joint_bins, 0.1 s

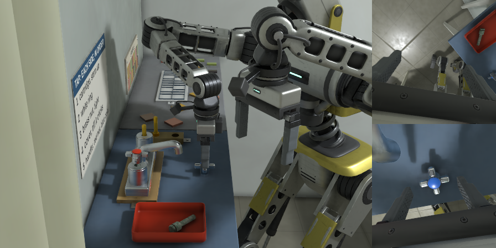R joints 102 36 -109 128 -89 75 -54, 315 -103 55, 0 0 -100, -58 -82 0, 79. L joints 127 44 -104 74 113 -109 30, 477 293 317, 0 0 -100, 0 -100 0, 110. Torso joints 336. Base. Camera 1023 858 728, -50 -75 -43, -83 56 0

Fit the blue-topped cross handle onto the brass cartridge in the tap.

123 127 124 127 121 125 130 184 128 128 128 128 128 128 128 255 128 128 128 128
